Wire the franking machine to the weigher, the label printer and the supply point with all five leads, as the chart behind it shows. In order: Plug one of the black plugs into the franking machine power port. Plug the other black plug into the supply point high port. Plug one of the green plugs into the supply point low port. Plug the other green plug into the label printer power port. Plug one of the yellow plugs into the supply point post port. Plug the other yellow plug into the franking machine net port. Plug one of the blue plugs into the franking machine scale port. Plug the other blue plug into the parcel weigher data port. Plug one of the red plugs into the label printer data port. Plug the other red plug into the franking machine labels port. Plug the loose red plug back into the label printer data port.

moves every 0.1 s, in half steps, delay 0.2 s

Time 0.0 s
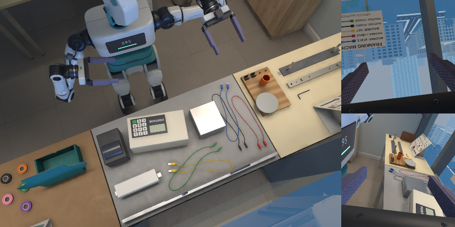C570 R431758403594527519525481405128e346811397 L566731414546536419587501549128e566765505

hold
R496510493499502503500 L495512496503502501500
R492526484502504506500 L487530492507506500500
R483548471502508518500 L477556487517510503500
R476566461498514533500 L467578483528514506500
R473574456494518545500 L462594482540520507500
R471574457492522553460 L457602483552522509460
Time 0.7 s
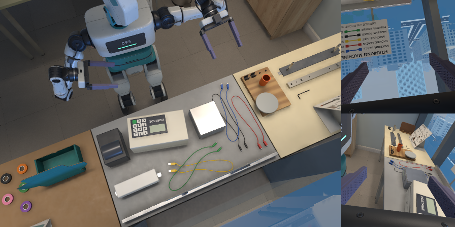C570 R428765399592536515522483404128e343812399 L562740412541544420590498545128e566767505

R471572457489524555460e447414478 L457602485559522509460
R470568458487526557460e445400479 L459600489561524505460
R463570455489528555460e478426474 L459600489558526500500
R459574453490532550460e511462473 L456604488550530496460
R462582450496534534476e492498503 L452606486534536494460
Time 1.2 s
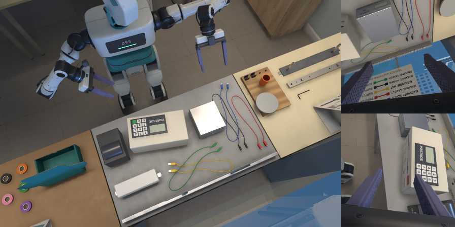C570 R421785387563577492509482402056e329792395 L551767408523581446597487521096e564750505

R465588451502532511500e457524550 L450604483514538496460
R473580463506524491500 L454586485497536499476
R483558478507516478500 L461560492487528506500
R491544487507512474500 L468544495482522509500
R495538489505510475500e455522585 L470542494482522509500
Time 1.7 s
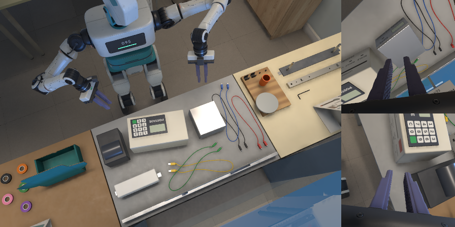C570 R412807375547586479486484402024e322792401 L539794404512590458597481487024e564741499

R493542490504510473500e484554588 L467542493482522512500
R489552495504510473500e511592600 L461544499479524516500e487632538
R485562503504514473500e536608616 L455546504477524520500e468634553
R484566508503516476500e542590621 L453550509476526521500e449626565
R482566512504514485500e532554611 L440558518473532528500e424632577
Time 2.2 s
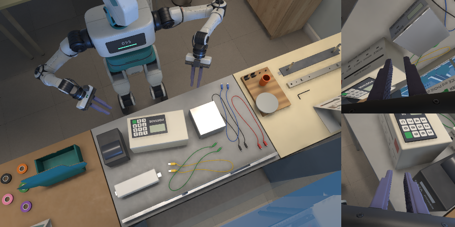C570 R409820372565572478473494404024e314805427 L529806403490580442594489469024e565771507

R484562515503514493500 L429564527470534532500e400624581
R487548513501510497500 L433558530475528524500e408588563
R492530510500506500500 L446548526484522513500
R495514503 L462534518493516507500
R500504500 L477522513498508504500
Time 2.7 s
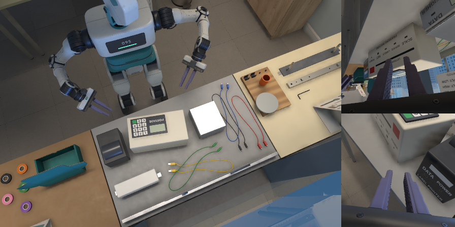C570 R405835376570565471462500407024e322819454 L513821409456559432584499446024e544803525

L490512507
L498504501500502500500
L500500500
hold
R500496500 L501494502
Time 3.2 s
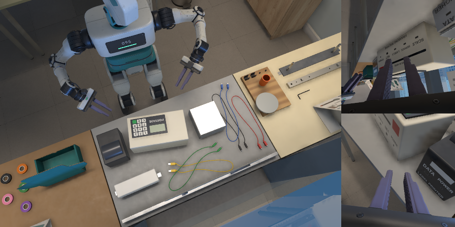C570 R405836376570566471461500408024e322820456 L508825411451556433580500441024e538806529

R500480500 L503478501
R501464494501502502500 L511466502503498498500
R503454479507510510500 L537476509516492487500
R503456462512518521500 L558494515527486480500
R502470456510522527500e472440367 L560508515531484475500
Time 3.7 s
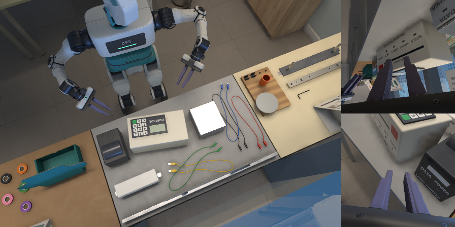C570 R405829374566568470458500409024e320818447 L512820412455561435582500443024e542803527

R498484458509522528500 L552516514530484473500
R493488457509524528500 L550518515529482471496
R487482444510532527500e549482386 L562522517530478468500
R479476435510540527500 L574526521533472466500
R452468453507546522500e520458429 L591532526531464470500
